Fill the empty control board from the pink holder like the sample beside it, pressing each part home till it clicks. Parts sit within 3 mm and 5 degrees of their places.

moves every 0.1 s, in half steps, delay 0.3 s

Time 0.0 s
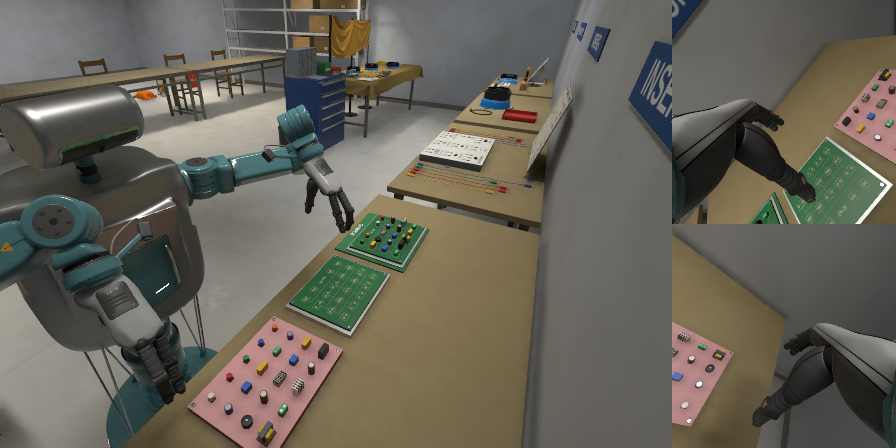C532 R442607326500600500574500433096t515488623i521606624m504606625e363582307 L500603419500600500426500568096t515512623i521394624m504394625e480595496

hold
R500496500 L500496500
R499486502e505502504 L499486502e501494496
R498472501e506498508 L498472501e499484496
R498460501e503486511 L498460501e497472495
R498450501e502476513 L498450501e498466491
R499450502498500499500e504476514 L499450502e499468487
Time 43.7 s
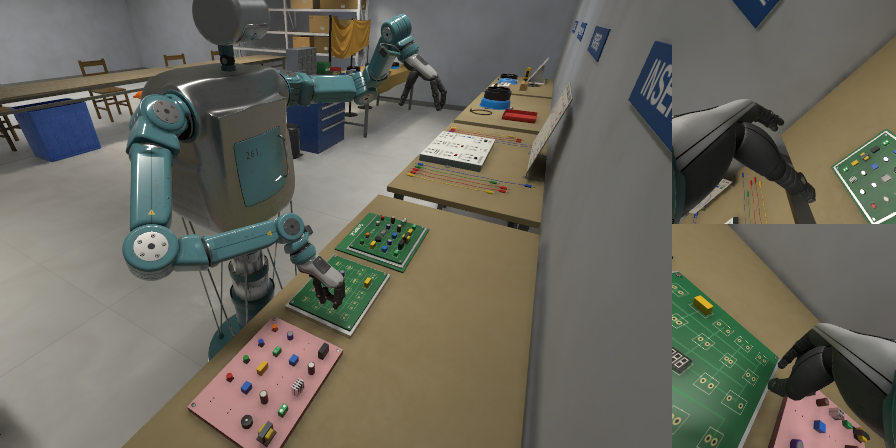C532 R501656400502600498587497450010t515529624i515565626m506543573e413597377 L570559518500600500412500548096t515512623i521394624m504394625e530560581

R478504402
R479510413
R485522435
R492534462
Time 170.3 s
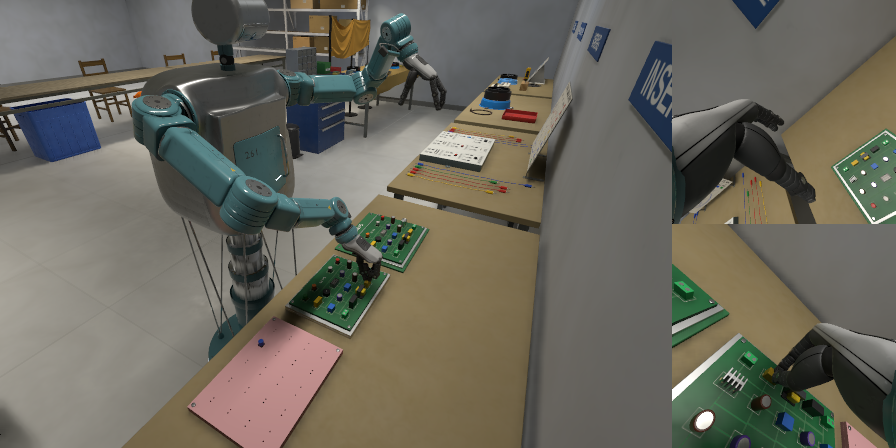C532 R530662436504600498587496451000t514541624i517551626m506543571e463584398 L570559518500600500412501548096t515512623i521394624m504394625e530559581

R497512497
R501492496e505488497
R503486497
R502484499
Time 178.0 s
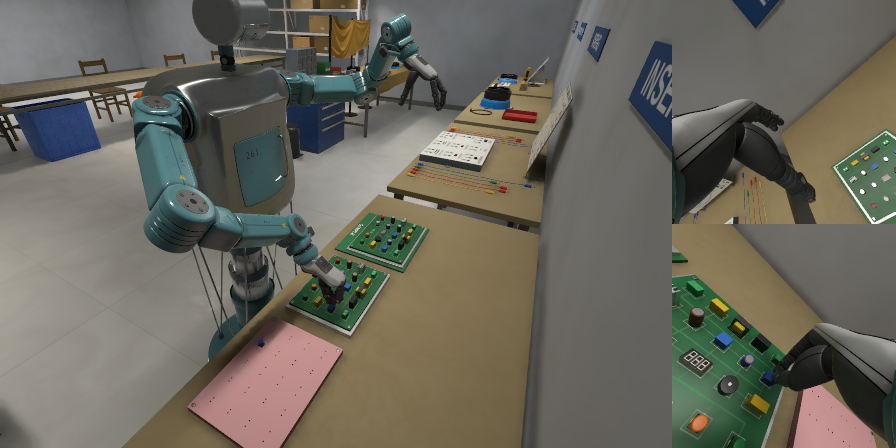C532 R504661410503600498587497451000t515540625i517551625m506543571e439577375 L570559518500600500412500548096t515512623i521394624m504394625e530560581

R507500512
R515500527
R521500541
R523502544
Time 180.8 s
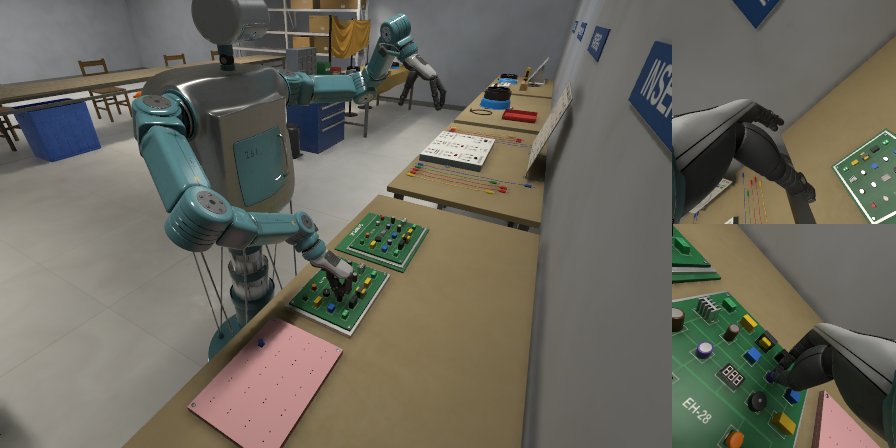C532 R510663420504600499592496461000t514541624i517552626m506543570e445580380 L570559518500600500412500548096t515512623i521394624m504394625e530559581

R521494541500510500500
R521500537500510500500
R515506527500508500500i500496499
R510508517500506500500
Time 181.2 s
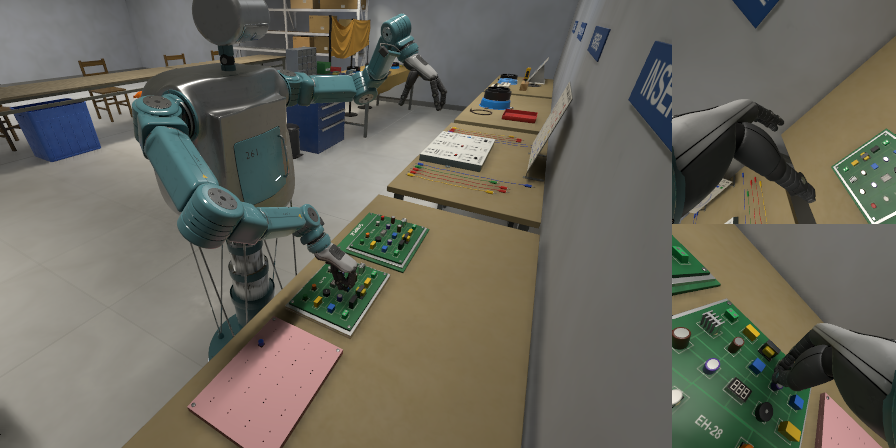C532 R513660426503600499589496455000t514540624i517552626m506543570e451581384 L570559518500600500412500548096t515512623i521394624m504394625e530559581

R504510507
R498514499
R494518498e501504502
R492524498i501494498
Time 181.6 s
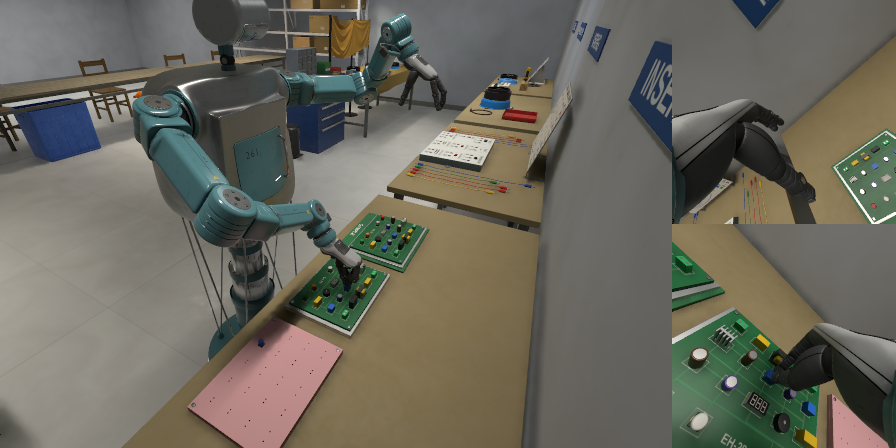C532 R515662431503600499587497451000t514540625i517551626m506543570e454584389 L570559518500600500412500548096t515512623i521394624m504394625e530559581

R492532498
R490534497
R491534495
R495522496
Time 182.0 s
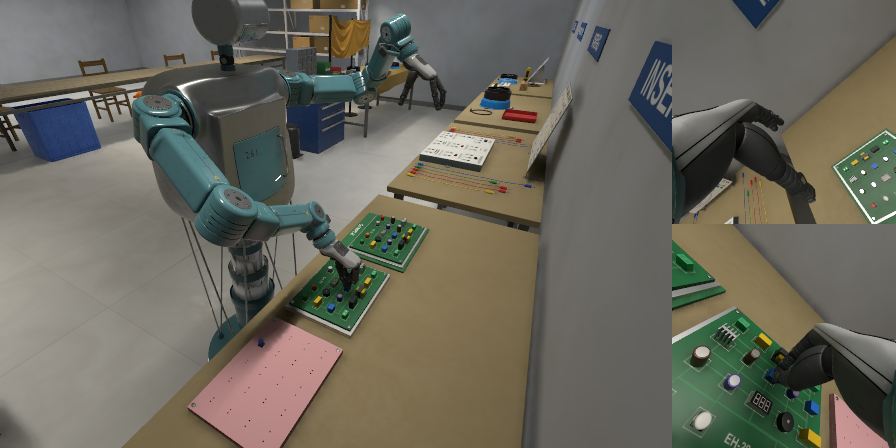C532 R515663431504600499587496451000t514541624i517551625m506543570e454584389 L570559518500600500412501548096t515512623i521394624m504394625e530559581

R499500496
R500484508
R496472528
R490472551t501503499i500500501m500500501e523494521
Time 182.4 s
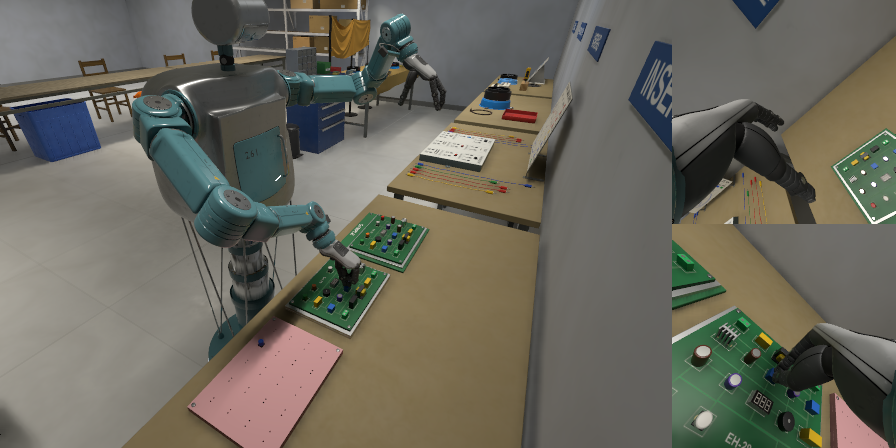C532 R515663431503600499587497451000t515540624i517551625m506543570e454584388 L570560518500600500412500548096t515512623i521394624m504394625e530560581

R485488566m500500502
R486506563t501505499i500498499
R490518543m500501500
R495520519m500500499
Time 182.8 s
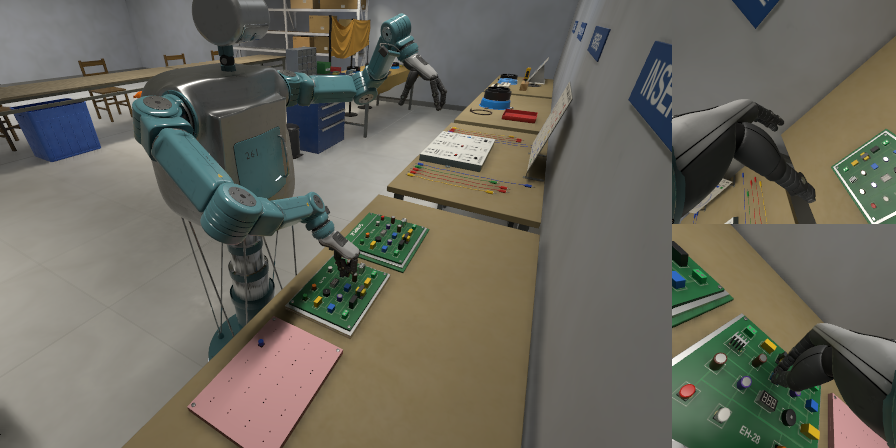C532 R513658440503600499587497451000t514540625i517552626m506543571e458584392 L570559518500600500412500548096t515512623i521394624m504394625e530559581

R496518507
R498512501500492500500m500500499
R500508500500476500500
R499504498500466500500e494478477
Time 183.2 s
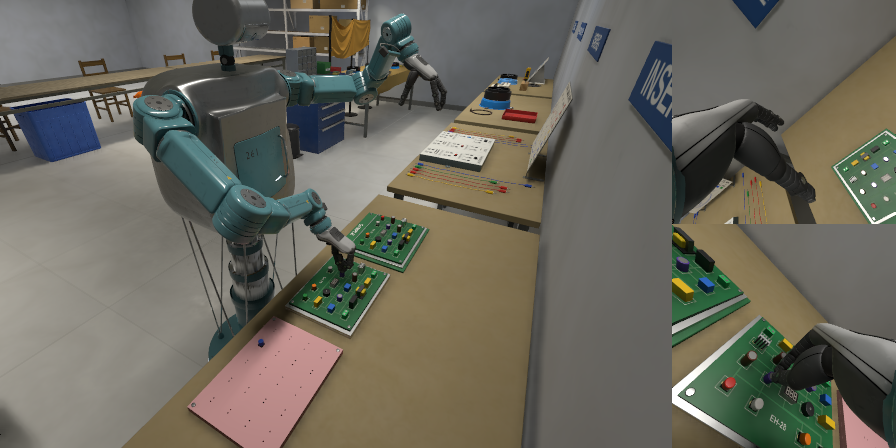C532 R512662446503600498587497451000t514541625i517552626m506543571e459588397 L570559518500600500412500548096t515512623i521394624m504394625e530559581

R499504498500462500500
R500504500500460500500
R500504500500460500500
hold
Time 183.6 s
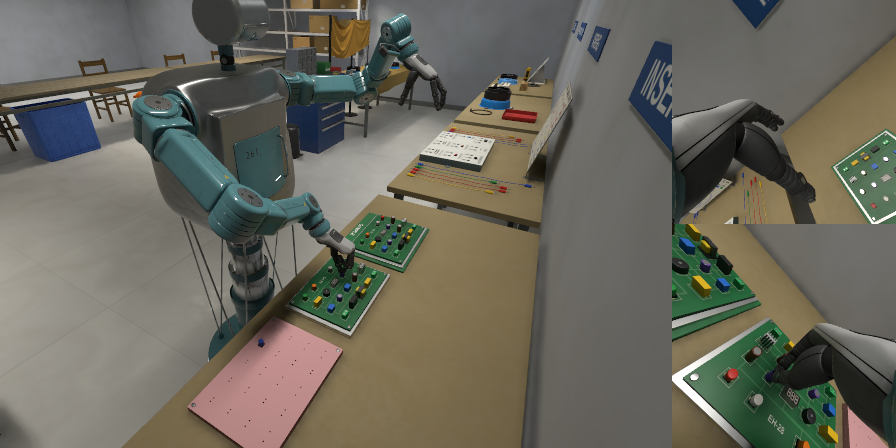C532 R512662446504600499595496470000t514541625i516552626m506544571e458585393 L570559518500600500412500548096t515512623i521394624m504394625e530559581

R499504498500502500500
R499504498499520502500e506510510
R499504498499528502500
R501504498500530500500
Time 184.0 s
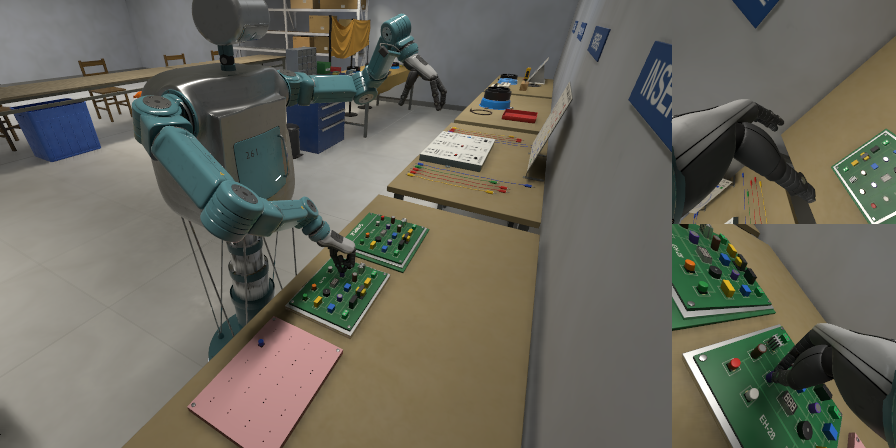C532 R512662446504600499599496485000t515541625i516552626m506544571e457582390 L570559518500600500412500548096t515512623i521394624m504394625e530559581

R500504500500530500500
R499508498500522500500
R497512497500512500500
R494518498i501493498e500506506
